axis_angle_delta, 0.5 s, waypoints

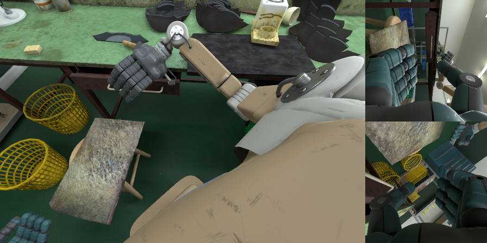R 564 -150 781, 20 83 -52, -57 53 63, 51, tips 0 -40 180, 43 37 183, 14 37 183, -14 37 183, -43 37 183. L 424 382 590, 58 -81 4, -2 3 100, 49, tips 0 39 180, 43 -36 183, 14 -36 183, -14 -36 183, -43 -36 183. Camera 107 -43 1202, 40 -34 -85, -65 -76 0

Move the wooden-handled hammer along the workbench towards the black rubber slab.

right position: 10.1 -8.8 5.7; rotation: -1.00 -0.05 -0.04 25.5; gripper: 5.2; thumb: 0.0 0.0 0.0; index: 0.0 0.0 0.0; middle: 0.0 0.0 0.0; ring: 0.0 0.0 0.0; little: 0.0 0.0 0.0
left position: 0.0 0.0 0.0; gripper: 4.9; thumb: 0.0 -0.1 0.0; index: 0.0 0.0 0.0; middle: 0.0 0.0 0.0; ring: 0.0 0.0 0.0; little: 0.0 0.0 0.0
